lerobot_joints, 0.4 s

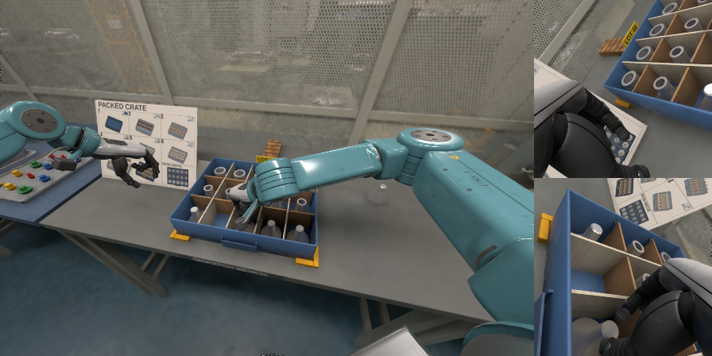R joints 92 36 -94 122 47 -72 72, 465 -63 939, 0 1 -100, 93 38 0, 12, tips 15 28 124, 15 66 125, 7 44 63. L joints 97 38 -83 71 104 -63 -28, 619 180 1016, 0 0 -100, -54 84 0, 20, tips 15 -22 124, 15 -71 125, 7 -43 74. Torso joints 286. Base. Head -18 41. Camera 156 -27 1349, 71 -24 -66, -31 -95 0
{"right_j1.pos": 92.0, "right_j2.pos": 35.7, "right_j3.pos": -93.6, "right_j4.pos": 122.3, "right_j5.pos": 47.0, "right_j6.pos": -72.1, "right_j7.pos": 71.5, "right_grip.pos": 12, "right_thumb_x.pos": 14.8, "right_thumb_y.pos": 28.2, "right_thumb_z.pos": 124.3, "right_index_x.pos": 15.1, "right_index_y.pos": 66.0, "right_index_z.pos": 124.9, "right_middle_x.pos": 6.7, "right_middle_y.pos": 43.7, "right_middle_z.pos": 63.1, "left_j1.pos": 97.3, "left_j2.pos": 37.7, "left_j3.pos": -82.8, "left_j4.pos": 70.8, "left_j5.pos": 103.6, "left_j6.pos": -62.6, "left_j7.pos": -27.6, "left_grip.pos": 21, "left_thumb_x.pos": 15.3, "left_thumb_y.pos": -22.3, "left_thumb_z.pos": 124.2, "left_index_x.pos": 15.3, "left_index_y.pos": -71.3, "left_index_z.pos": 125.3, "left_middle_x.pos": 6.6, "left_middle_y.pos": -43.0, "left_middle_z.pos": 73.6, "t1.pos": 285.9, "forward.pos": 0.0, "left.pos": 0.0, "turn_left.pos": 0.0, "pan.pos": -18.3, "tilt.pos": 41.4}

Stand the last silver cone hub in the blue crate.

{"right_j1.pos": 98.6, "right_j2.pos": 43.6, "right_j3.pos": -88.8, "right_j4.pos": 126.8, "right_j5.pos": 57.4, "right_j6.pos": -74.9, "right_j7.pos": 67.2, "right_grip.pos": 14, "right_thumb_x.pos": 14.9, "right_thumb_y.pos": 26.5, "right_thumb_z.pos": 124.3, "right_index_x.pos": 15.1, "right_index_y.pos": 67.2, "right_index_z.pos": 125.0, "right_middle_x.pos": 6.6, "right_middle_y.pos": 43.7, "right_middle_z.pos": 69.5, "left_j1.pos": 97.1, "left_j2.pos": 37.7, "left_j3.pos": -82.9, "left_j4.pos": 70.8, "left_j5.pos": 103.5, "left_j6.pos": -62.4, "left_j7.pos": -27.6, "left_grip.pos": 21, "left_thumb_x.pos": 15.2, "left_thumb_y.pos": -22.4, "left_thumb_z.pos": 124.2, "left_index_x.pos": 15.2, "left_index_y.pos": -70.6, "left_index_z.pos": 125.3, "left_middle_x.pos": 6.6, "left_middle_y.pos": -43.1, "left_middle_z.pos": 73.8, "t1.pos": 287.3, "forward.pos": 0.2, "left.pos": 0.1, "turn_left.pos": 0.0, "pan.pos": -18.3, "tilt.pos": 41.4}
